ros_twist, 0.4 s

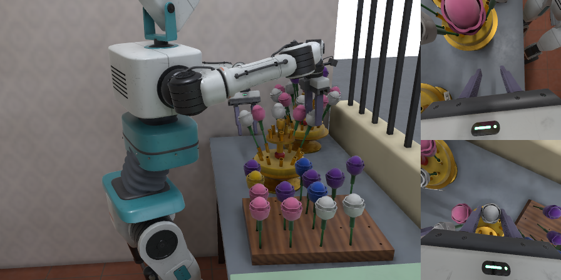R 608 -66 243, 11 3 -99, -17 -98 -5, 53. L 479 179 142, -11 -40 -91, -96 27 -1, 54. Base. Camera -320 -1118 704, 41 84 -36, 89 -45 -3

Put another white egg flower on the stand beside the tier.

right_twist: {linear: {x: 0.001, y: -0.001, z: 0.000}, angular: {x: 0.00, y: 0.00, z: 0.00}}
right_gripper: {position: 0.070}
left_twist: {linear: {x: 0.000, y: 0.000, z: 0.000}, angular: {x: 0.00, y: 0.00, z: 0.00}}
left_gripper: {position: 0.054}
cmd_vel: {linear: {x: 0.000, y: 0.000}, angular: {z: 0.000}}
